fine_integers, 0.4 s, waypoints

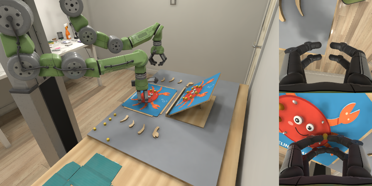R 459 51 27, 1 0 -100, 24 -97 0, 8, tips 18 -12 131, 18 12 130, -18 6 130, -18 -6 130. L 513 457 75, 1 0 -100, -98 21 -1, 19, tips 18 17 131, 18 -17 131, -18 -17 130, -18 17 130. Base. Camera 606 -741 580, -17 83 -53, 98 16 -6
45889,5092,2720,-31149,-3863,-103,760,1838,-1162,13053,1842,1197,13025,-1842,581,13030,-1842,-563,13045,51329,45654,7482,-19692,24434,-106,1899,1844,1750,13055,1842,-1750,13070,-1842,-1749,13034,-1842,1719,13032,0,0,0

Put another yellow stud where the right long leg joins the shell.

45912,5127,2432,-31151,-3873,-97,0,1838,-619,12748,1842,340,12632,-1842,-297,12541,-1842,317,12555,51346,45672,7460,-19692,24433,-99,1869,1844,1663,13064,1842,-1710,13035,-1842,-1768,13038,-1842,1641,13022,-4,-1,1
